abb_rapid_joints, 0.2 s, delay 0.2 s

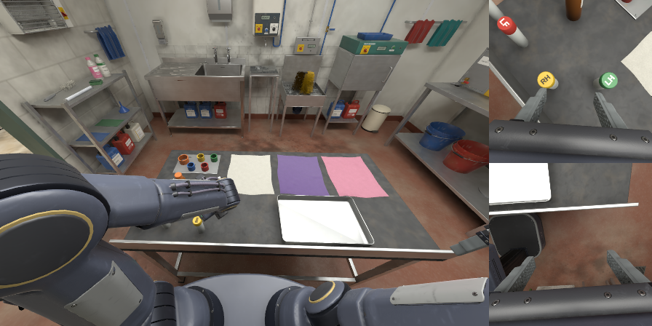R joints 55 -5 -8 87 -10 81 -63, 182 -568 293, 0 0 -100, 0 -100 0, 110. L joints -65 24 -32 125 -42 49 105, 363 124 156, 31 33 -89, 67 -74 -4, 72. Torso joints 512. Base. Head 0 45. Camera 53 -2 709, 71 0 -70, 0 -100 0
T_ROB_R: MoveAbsJ [55.2,-5.4,-7.8,86.9,-9.8,80.6,-63.0], vmax, fine, tool0;
T_ROB_R: g_MoveTo 110.0;
T_ROB_L: MoveAbsJ [-64.6,24.3,-31.7,125.4,-42.4,49.0,105.3], vmax, fine, tool0;
T_ROB_L: g_MoveTo 72.0;
Set_torso [512.3];
Set_base [0.0,0.0,0.0];
Set_head [0.0,44.7];

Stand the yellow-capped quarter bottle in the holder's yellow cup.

T_ROB_L: MoveAbsJ [-69.1,24.9,-38.6,133.6,-51.5,46.8,123.4], vmax, fine, tool0;
Set_head [-0.1,44.7];
